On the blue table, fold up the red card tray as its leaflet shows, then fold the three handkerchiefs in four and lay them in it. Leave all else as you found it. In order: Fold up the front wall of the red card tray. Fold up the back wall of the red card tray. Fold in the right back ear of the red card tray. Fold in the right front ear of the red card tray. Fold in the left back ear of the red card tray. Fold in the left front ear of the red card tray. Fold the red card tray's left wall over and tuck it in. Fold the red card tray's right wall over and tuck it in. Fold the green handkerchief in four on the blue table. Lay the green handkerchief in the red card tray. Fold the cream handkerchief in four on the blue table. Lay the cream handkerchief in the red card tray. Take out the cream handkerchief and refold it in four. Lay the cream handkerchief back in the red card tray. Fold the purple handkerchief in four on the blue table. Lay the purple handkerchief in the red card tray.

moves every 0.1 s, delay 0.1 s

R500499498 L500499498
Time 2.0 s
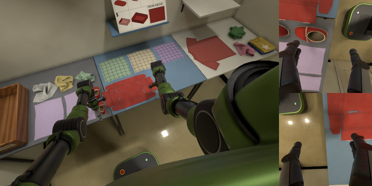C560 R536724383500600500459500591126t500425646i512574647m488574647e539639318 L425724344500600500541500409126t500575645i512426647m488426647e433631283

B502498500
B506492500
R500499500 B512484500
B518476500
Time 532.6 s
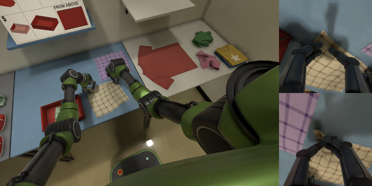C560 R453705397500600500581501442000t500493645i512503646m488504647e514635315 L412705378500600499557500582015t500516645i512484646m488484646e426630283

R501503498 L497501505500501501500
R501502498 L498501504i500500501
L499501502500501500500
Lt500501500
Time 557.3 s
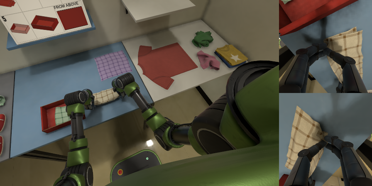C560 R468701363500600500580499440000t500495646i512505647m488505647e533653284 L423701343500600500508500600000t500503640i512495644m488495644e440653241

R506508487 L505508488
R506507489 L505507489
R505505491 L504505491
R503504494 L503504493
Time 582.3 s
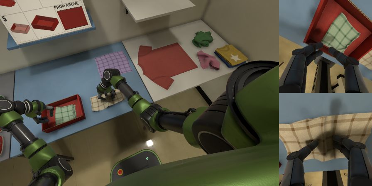C560 R445705361501600500593500537035t500474645i512526646m488526646e517643302 L369682317500600499565500576014t500516646i512485646m488485647e419648247

R502504498t500512496i500490498m500491498
Rt500516495i500487497m500487497
Rt500513496
Rt500508498i500492499m500492499
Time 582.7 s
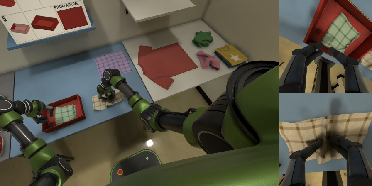C560 R445706361501600500593499537010t500488641i512516644m488516644e517643302 L369681317500600499565500576014t500516646i512485646m488485647e419648247

R501502499t500503500i500496500m500496500
R501502499t500499502i500499501m500499501
R502503499t500497503i500501502m500501502
Rt500496503i500503502m500503502
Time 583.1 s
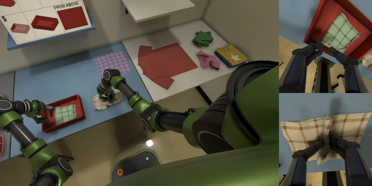C560 R445706361501600500593499537006t500489642i512513644m488512644e516643302 L369681317500600499565500576014t500516646i512485646m488485647e419648247

hold
Rt500497502i500503502m500503502
Rt500496502
Ri500503502m500503502
R502505499
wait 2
Rt500500501i500501501m500501501
R502504499t500505498i500497499m500497499
R502503499t500510496i500492498m500492498
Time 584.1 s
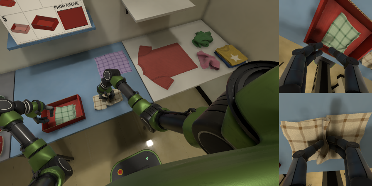C560 R444706362500600500593500537007t500488644i512513645m488513645e516643303 L369681317500600499565500576014t500516646i512485646m488485647e419648247

Rt500511495i500492497m500492497
Ri500493498m500493498
Ri500494498m500493498
R502503498
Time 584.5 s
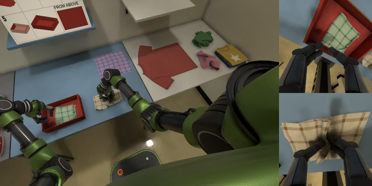C560 R445706361501600500593500537000t500492642i512510644m488510644e517643302 L369681317500600499565500576014t500516646i512485646m488485647e419648247

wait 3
Rt500508497
hold
Ri500493498
hold
hold
R501500499
R502499498
R502496498t500508497m500493498
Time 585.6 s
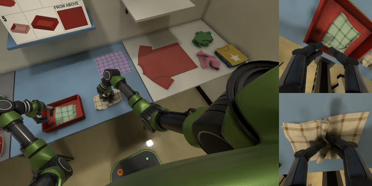C560 R445706361501600500593500537000t500494642i512509644m488508644e516643302 L369682317500600499565500576014t500516646i512485646m488485647e419648247

R502492498i500493498
R501487499
R501485499t500508497m500493498
R501484499i500492497m500493497
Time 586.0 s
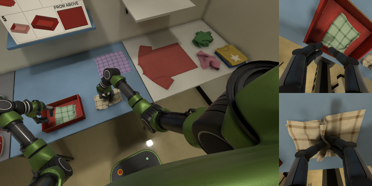C560 R445702361501600500593500537000t500495642i512508645m488508645e517644301 L369681317500600499565500576014t500516646i512485646m488485647e419648247

R501484499m500492497
R501484500t500509496
R501483500
R501483500500501501500
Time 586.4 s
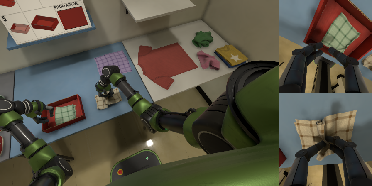C560 R445697361501600499593500537000t500495642i512508645m488508645e517644301 L369682317500600499565500576014t500516646i512485646m488485647e419648247

R501484500i500491497
R501486499
R501487499500500500500
R501489499m500491497
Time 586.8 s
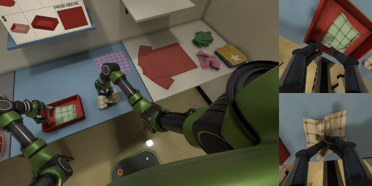C560 R445692361500600500593500536000t500495642i512508645m488508645e517644301 L369681317500600499565500576014t500516646i512485646m488485647e419648247

R501492500
hold
Rt500510495
R501499499i500491496
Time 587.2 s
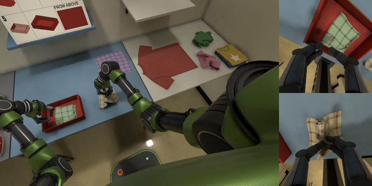C560 R445690361500600500593500536000t500494643i512508645m488507645e517644302 L369682317500600499565500576014t500516646i512485646m488485647e419648247

R501499499
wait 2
R501497499
R501495500
R501492500
R501489500
R501486499
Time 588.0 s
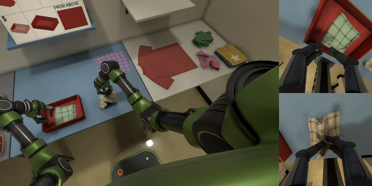C560 R445688361500600500593500536000t500494643i512508645m488507645e517643302 L369682317500600499565500576014t500516646i512485646m488485647e419648247

R500483499
R500483499
R500482500
R501483500
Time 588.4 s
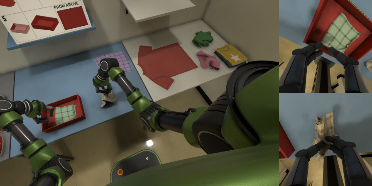C560 R445683361500600500593500536000t500494643i512508645m488507645e516643303 L369682317500600499565500576014t500516646i512485646m488485647e419648247

R500483500
R500482499
R500482499
R501483500
